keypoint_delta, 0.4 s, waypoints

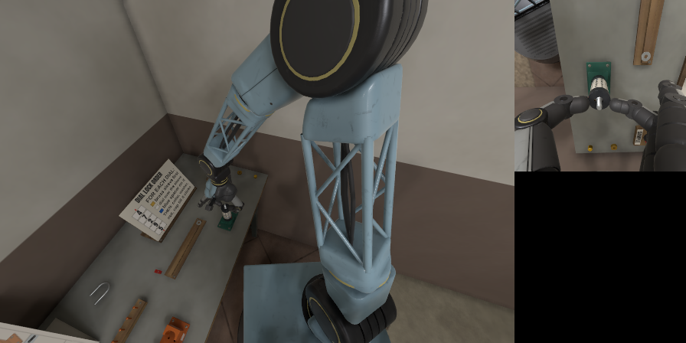R -134 705 404, -2 100 -1, -93 -2 37, 30, tips 0 -29 158, 30 103 173, 0 25 160, -30 103 173. Base. Camera 820, 0 76 65, 100 0 0

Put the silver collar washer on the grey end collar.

R469461495513500520492501477t500498500i500519486m500505500r500515488 B500500500
